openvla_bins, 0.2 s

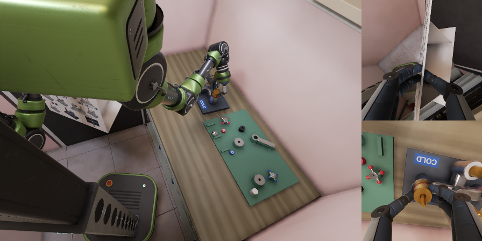R 204 -162 987, -8 56 83, -58 -70 42, 25, tips 0 -21 145, 12 21 146, -12 21 146. L -562 -189 800, -36 54 76, 35 -67 65, 0, tips 0 7 144, 12 -6 146, -12 -7 146. Base. Camera 1671, 8 -56 -82

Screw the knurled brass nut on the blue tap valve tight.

128 128 128 128 128 128 20 128 123 131 128 132 130 128 132 130 128 128 128 128 128 128 0 128 128 128 128 128 128 128 128 128 128 128 128
